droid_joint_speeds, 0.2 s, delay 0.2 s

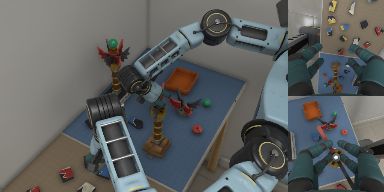R joints 103 -10 -124 60 -69 106 76, 460 -64 280, -17 -62 -76, -96 27 0, 8, tips 18 -14 130, 19 11 129, -19 15 131, -19 -14 131. L joints 112 78 -98 117 -80 99 48, 403 330 370, 0 0 -100, 99 15 0, 56, tips 18 36 131, 19 -36 131, -19 -36 131, -19 36 131. Torso joints 785. Base. Camera 75 723 1107, 37 -63 -68, -87 -50 0

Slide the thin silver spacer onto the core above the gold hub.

[0.00, 0.00, 0.00, 0.00, 0.00, 0.00, 0.00, 0.93, 0.000, 0.000, 0.000, 0.000, 0.000, 0.000, 0.000, 0.000, 0.000, 0.000, -0.005, 0.000, 0.00, 0.00, 0.00, 0.00, 0.00, 0.00, 0.00, 0.50, 0.000, 0.000, 0.000, 0.000, 0.000, 0.000, 0.000, 0.000, 0.000, 0.000, 0.000, 0.000, 0.000, 0.000, 0.000, 0.00]
